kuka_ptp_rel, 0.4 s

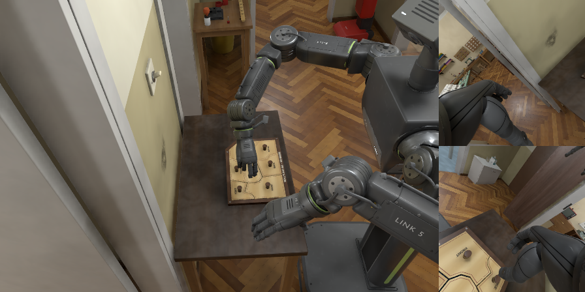R joints 91 31 -108 95 119 -45 -51, 469 -12 935, 0 0 -100, -17 99 0, 34, tips 13 16 105, 20 63 106, 5 63 106, -8 34 55, -18 33 50. L joints 18 108 4 127 95 -67 40, 414 339 1175, 0 0 -100, -100 0 0, 81, tips 13 10 103, 18 -89 104, 3 -90 105, -11 -90 102, -24 -88 86. Torso joints 743. Base. Camera 484 696 1806, 8 -68 -73, -100 -5 -6

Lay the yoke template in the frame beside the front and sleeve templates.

END
